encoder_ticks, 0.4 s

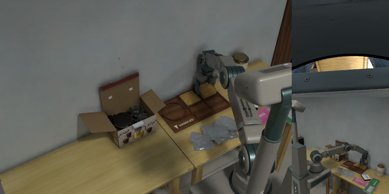R joints 25 75 7 45 -7 60 -21, 709 -263 778, 0 0 -100, 2 -100 0, 90. Torso joints 527. Base. Camera -489 733 2214, 64 -33 -70, -49 -87 -3
2328,2898,2124,2562,1963,2733,1815,90,527,0,0,2048

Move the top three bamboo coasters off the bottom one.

2327,2902,2124,2559,1963,2732,1815,82,527,0,0,2048
